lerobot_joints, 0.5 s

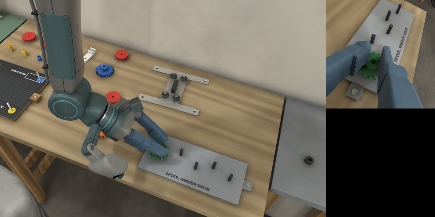R joints 1 49 140 -117 57 9, 420 -191 52, 29 -75 -60, -93 -36 0, 17. Torso joints 264. Camera 84 -362 685, 55 29 -78, 51 -86 4
{"j1.pos": 1.1, "j2.pos": 48.6, "j3.pos": 139.6, "j4.pos": -117.5, "j5.pos": 56.5, "j6.pos": 9.1, "grip.pos": 19, "t1.pos": 263.9}

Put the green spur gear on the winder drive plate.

{"j1.pos": 1.0, "j2.pos": 50.6, "j3.pos": 138.9, "j4.pos": -118.2, "j5.pos": 57.0, "j6.pos": 10.5, "grip.pos": 0, "t1.pos": 263.9}
